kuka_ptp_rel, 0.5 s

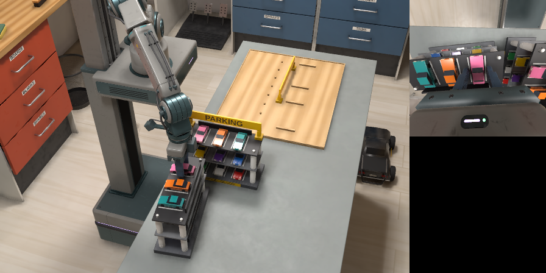R joints 74 43 25 88 -21 53 -48, 371 -482 991, 1 0 -100, -10 100 0, 42. Torso joints 589. Base. Camera 801 -1412 2041, -26 69 -67, 95 32 -4

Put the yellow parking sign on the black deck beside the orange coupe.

PTP_REL {A1 -0.14, A2 -7.45, A3 2.98, A4 3.97, A5 2.06, A6 3.76, A7 -2.57}
